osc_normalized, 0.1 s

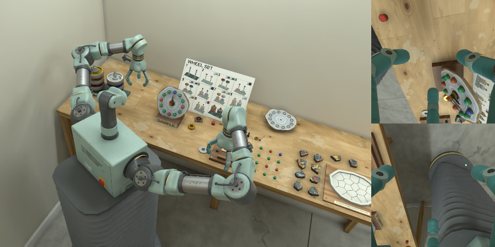R 353 -333 311, 0 1 -100, -99 17 0, 110, tips 0 -63 147, 54 31 147, -54 31 147. L 468 366 229, 0 0 -100, 71 70 -1, 70, tips 0 43 146, 37 -22 145, -37 -22 145. Base. Camera -492 -802 1409, 55 46 -70, 70 -71 10

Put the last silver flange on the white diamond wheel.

[0.000, 0.000, 0.000, 0.000, 0.000, 0.000, -0.55, 0.000, 0.000, 0.000, 0.000, 0.000, 0.000, 0.000, 0.000, 0.000, 0.028, -0.145, -0.034, 0.006, 0.013, 0.080, 0.02, 0.000, 0.000, 0.000, 0.000, 0.000, 0.000, 0.000, 0.000, 0.000, 0.000, 0.000, 0.000]
